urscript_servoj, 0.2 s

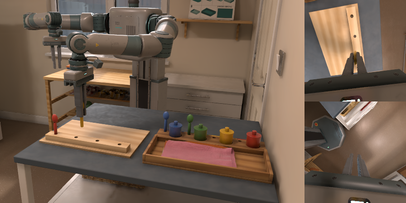R joints 88 59 -82 139 94 -95 19, 416 -265 188, 1 0 -100, 87 -49 0, 16. L joints 82 32 -77 64 80 -94 137, 759 291 131, 0 0 -100, 96 28 0, 11. Torso joints 766. Base. Camera 1456 1061 505, -80 -52 -30, -55 83 3
servoj([1.5429, 1.0286, -1.4363, 2.4229, 1.6359, -1.6505, 0.3322]) # right
rq_move(222) # right
servoj([1.4263, 0.5519, -1.3481, 1.1110, 1.3941, -1.6430, 2.3978]) # left
rq_move(234) # left
set_torso([0.766])
set_base([0.000, 0.000, 0.0000])

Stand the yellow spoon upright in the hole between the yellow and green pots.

servoj([1.4229, 0.6609, -1.3290, 1.2289, 1.4114, -1.6714, 2.4046]) # left
rq_move(238) # left
set_base([0.000, 0.000, -0.0004])
